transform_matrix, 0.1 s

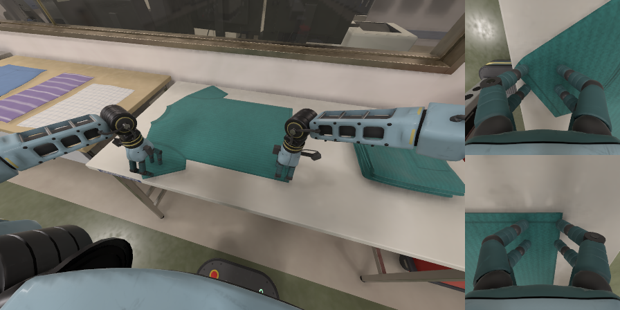R 492 -73 22, 0 -1 -100, -100 0 0, 39, tips 19 -28 131, 19 27 131, -19 27 131, -19 -27 131. L 382 413 22, 0 0 -100, 100 -1 0, 40, tips 19 28 131, 19 -28 131, -19 -28 131, -19 28 132. Base. Head 15 50. Camera 128 22 509, 62 17 -77, 26 -97 0
right matrix: -0.002 -1.000 -0.001 0.492 -1.000 0.002 -0.005 -0.073 0.005 0.001 -1.000 0.022; gripper: 0.039; thumb: 0.019 -0.028 0.131; index: 0.019 0.027 0.131; middle: -0.019 0.027 0.131; ring: -0.019 -0.027 0.131
left matrix: 0.007 1.000 -0.004 0.382 1.000 -0.007 -0.001 0.413 -0.001 -0.004 -1.000 0.022; gripper: 0.040; thumb: 0.019 0.028 0.131; index: 0.019 -0.028 0.131; middle: -0.019 -0.028 0.131; ring: -0.019 0.028 0.132
base: 0.000 0.000 0.000
head: 0.262 0.873

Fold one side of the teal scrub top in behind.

right matrix: -0.002 -1.000 0.000 0.493 -1.000 0.002 -0.005 -0.074 0.005 0.000 -1.000 0.013; gripper: 0.040; index: 0.019 0.028 0.131; middle: -0.019 0.028 0.131; ring: -0.019 -0.028 0.131
left matrix: 0.007 1.000 -0.001 0.382 1.000 -0.007 -0.001 0.413 -0.001 -0.001 -1.000 0.014; index: 0.019 -0.028 0.132; middle: -0.019 -0.028 0.132
head: 0.260 0.872
